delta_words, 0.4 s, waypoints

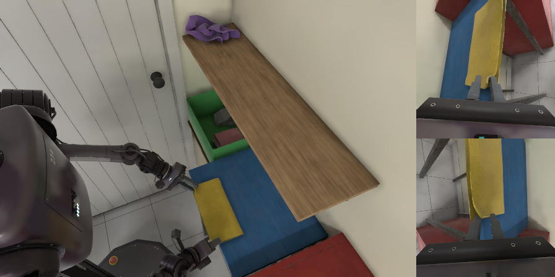R -19 972 277, 57 64 51, 61 -75 25, 19. L -103 969 496, 78 58 -22, -62 74 -25, 19. Base. Camera 1800, -4 79 61, 100 5 0

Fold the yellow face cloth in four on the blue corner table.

R left 11 up 24 near 22 tipaway 3 cw 5 tipleft 6 L left 30 up 16 away 11 tipaway 2 ccw 2 tipright 1 B500500500
